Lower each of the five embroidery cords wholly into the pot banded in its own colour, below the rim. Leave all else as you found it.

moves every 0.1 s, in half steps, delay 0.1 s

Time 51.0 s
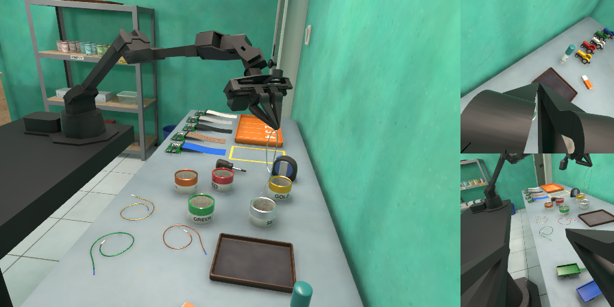C524 R424549287519532593598495481066 L527546382539564433415497448002

L500568496504500500500
L497572498505500503500
L496568495505500503500
L497560493508500502500
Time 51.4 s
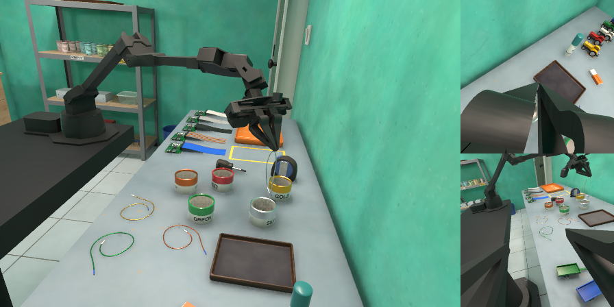C524 R424549287519532593598495481066 L528557381538566435415498448002

L497554493508500502500
L497550493508500502500
L496550495508500502500
L495550497507500504500
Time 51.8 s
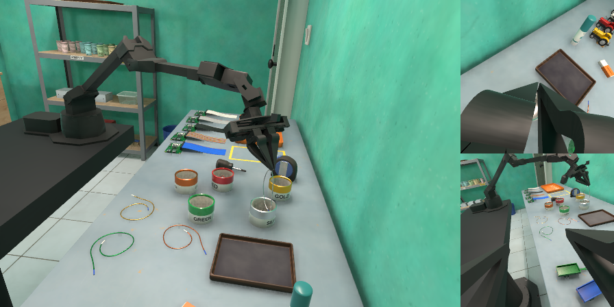C524 R424549287519532593598495481066 L528568380536570438414498448002

L494542499505500503500
L494532499504500500500
L497518498503500499500
hold
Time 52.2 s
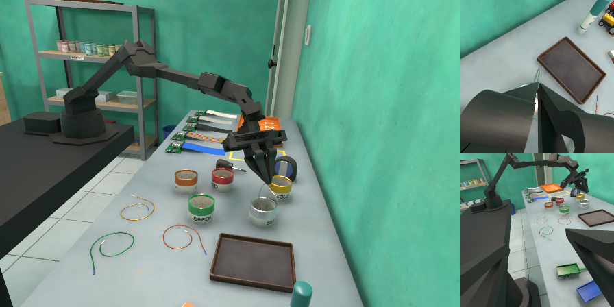C524 R424549287519532593598495481066 L527576381534573441415498448002

hold
hold
hold
hold
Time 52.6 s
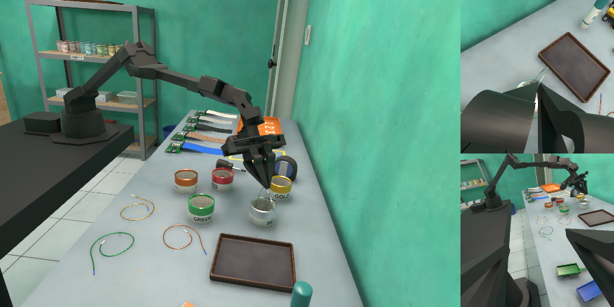C524 R424549287519532593598495481066 L527578381534574442415498448002

hold
hold
L505484503
L513480510
L524476519499498497500
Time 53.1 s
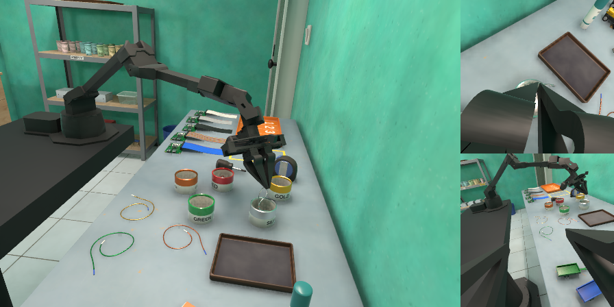C524 R424549287519532593598495481066 L527578381534574442415498448002

L533470527499498495500
L534476525499498495500
L526486518500498496500
L517498506501500498500
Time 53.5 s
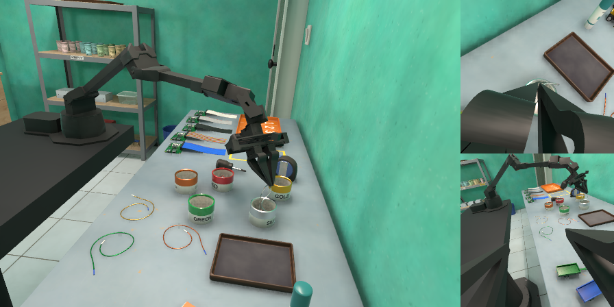C524 R424549287519532593598495481066 L529578384534574442415498448002

L507504497503500499500
L501506491
L497504489501500498500
hold
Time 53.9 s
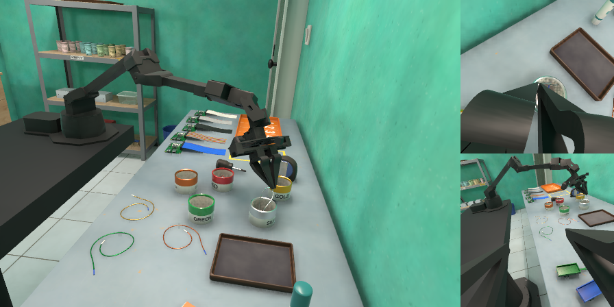C524 R424549287519532593598495481066 L531581385533576444415498447002

hold
L499492495
hold
L500490496
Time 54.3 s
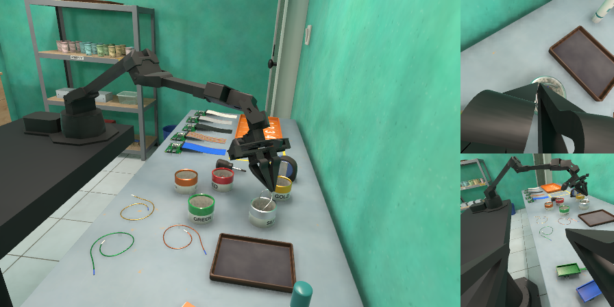C524 R424549287519532593598495481066 L530582384533576444415499448002

L502494489501500498500
L502498485
L503506479501502498500
L503508476501502498500
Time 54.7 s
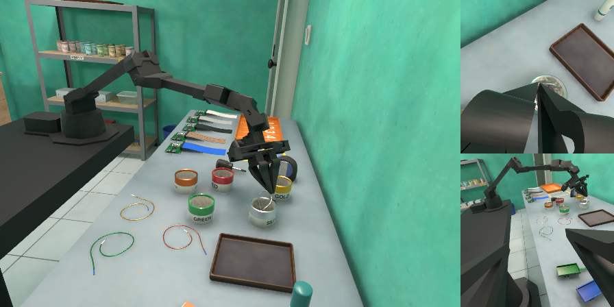C524 R424549287519532593598495482066 L530584384533577445415499447002

L502510478503502499500
L499510478504500500500
L495508481506500501500
L492508481506500501500
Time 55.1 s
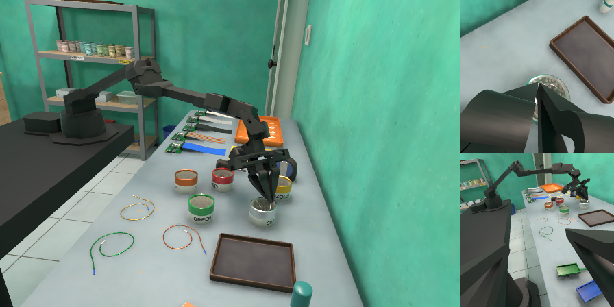C524 R424549287519532593598495481066 L530589381531579447415499448002

L492506481506502501500
L494500482507502500500
L498494485
hold
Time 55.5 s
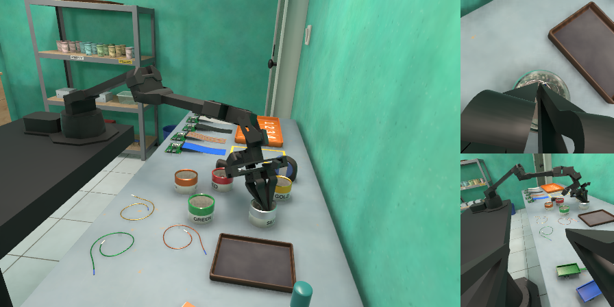C524 R424549287519532593598495481066 L528593380529582450415499448002

hold
L504478493498500496500
L504476493498500496508
hold
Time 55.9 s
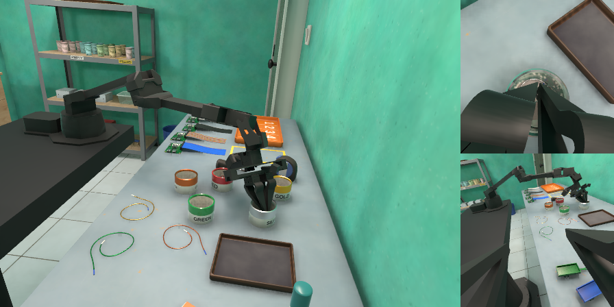C524 R424549287519532593598495482066 L528594379529583452415499448002

hold
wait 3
L503458495496502495500
L500436496
L493404500494506494500
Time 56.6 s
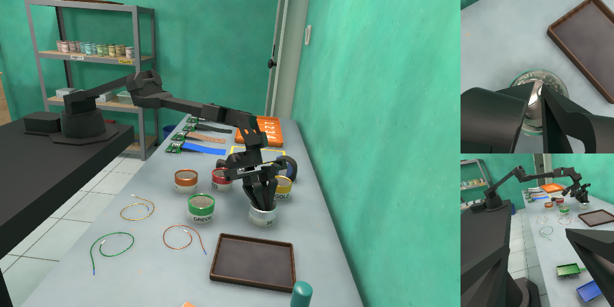C524 R424549287519532593598495482066 L528594379529583452415499448009

L481374500494508491513
L459364482491514488500
L440370457487518483500
L419404430486522485500
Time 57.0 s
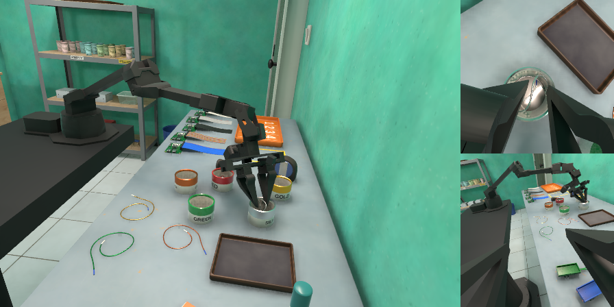C524 R424549287519532593598495481066 L523589379524584451412498452022

L404438412486524485500
L401462408488524488500
L405472410488522488500
L415476421489518491500
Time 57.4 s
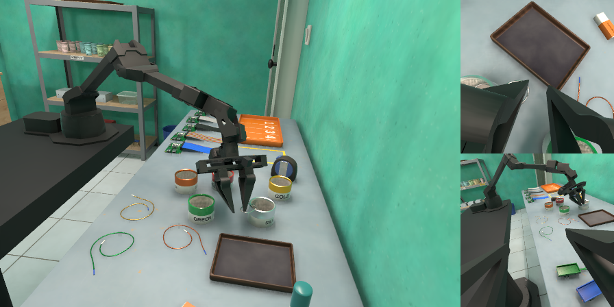C524 R424549287519532593598495482066 L509589368520581446407499464022

L426474432489514491500
L443468447491510492500
L464458459492506490500
L483444471
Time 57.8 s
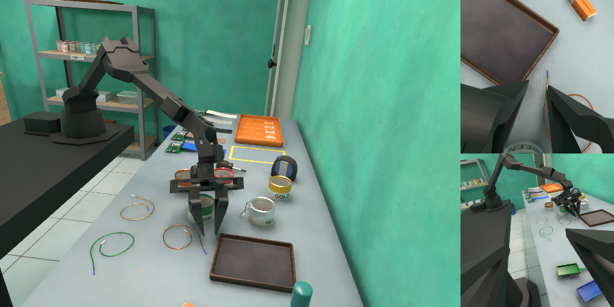C524 R424549287519532593598495482066 L496596359515581443404498471022

hold
hold
hold
hold
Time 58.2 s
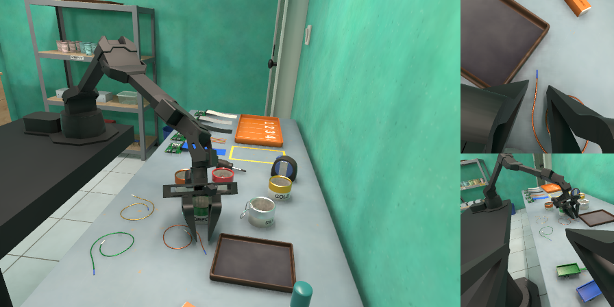C524 R424549287519532593598495482066 L494598358515581443404498472022

hold
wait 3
L510432487492500490497
L509448485
L511464481492500493500
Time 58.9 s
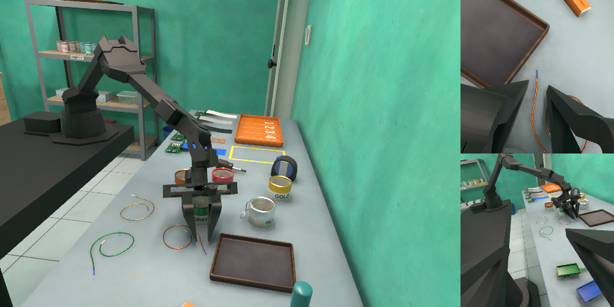C524 R424549287519532593598495482066 L494598358515581443404498472020

L511480478492500493497
L511494478
L506510483496500495497
L503512488
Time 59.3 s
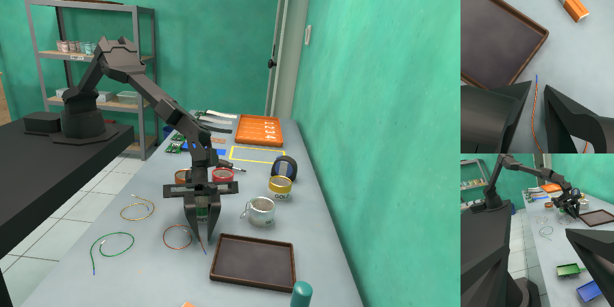C524 R424549287519532593598495482066 L494597356516580442404499472016

L504508489498500496497
L505504491
L505492491495500497497
L507480492
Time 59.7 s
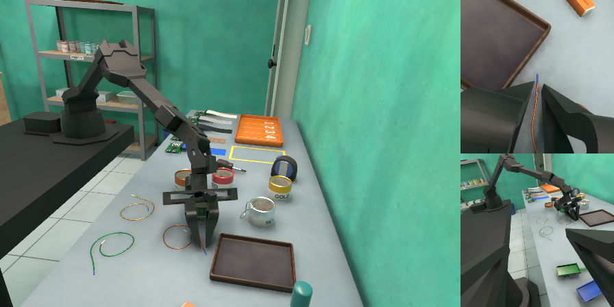C524 R424549287519532593598495482066 L495600356517580442404500472011

L509476494
L508476495498500496497
hold
L508478495498500496506
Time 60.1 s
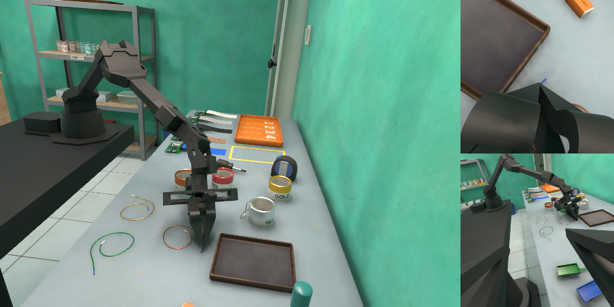C524 R424549287519532593598495482066 L495600355517579442404500472000

hold
L506476494495498497497
hold
L506476494495498497506
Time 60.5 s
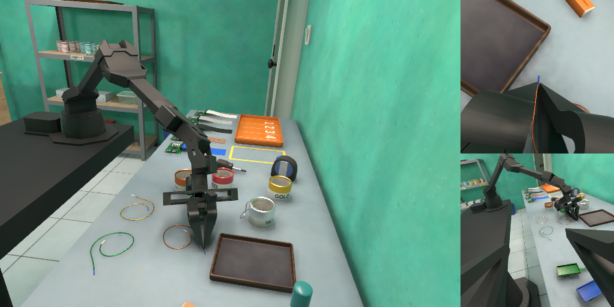C524 R424549287519532593598495482066 L495600356517580442404500472000

hold
L505478496498500496500
L505478496498500496497
hold
L505480496498500496507
L502490497
L501500498498500499500
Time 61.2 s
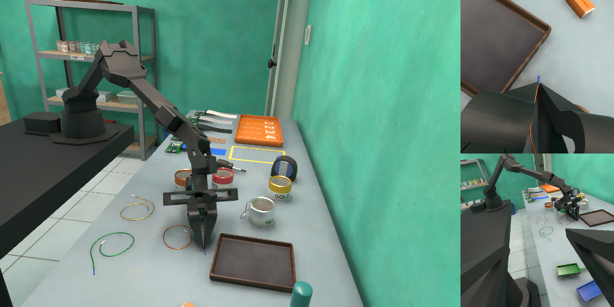C524 R424549287519532593598495482066 L495600355517579442404500472002

L502494497
L500484496498500499497
L500482496
hold
